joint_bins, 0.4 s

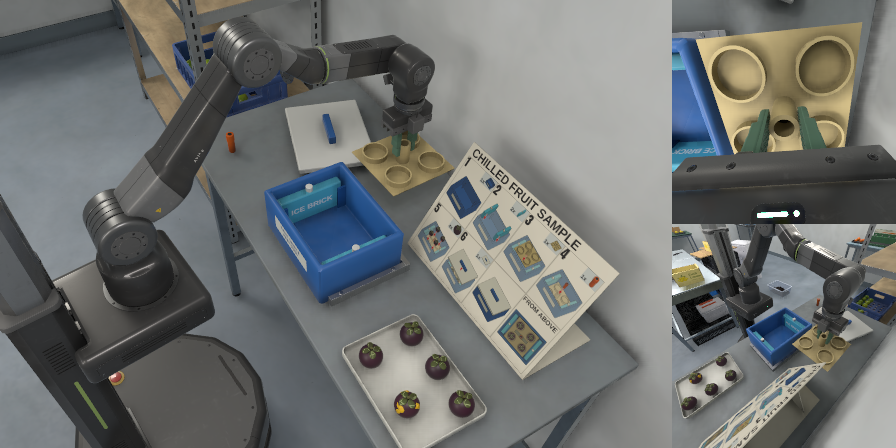R joints 5 54 46 0 79 -89, 719 -117 182, 0 0 -100, 100 -9 0, 32. Torso joints 450. Base. Camera -70 -905 1130, 40 54 -74, 80 -60 0

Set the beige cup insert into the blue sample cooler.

133 89 194 128 103 126 0 128 128 128 128
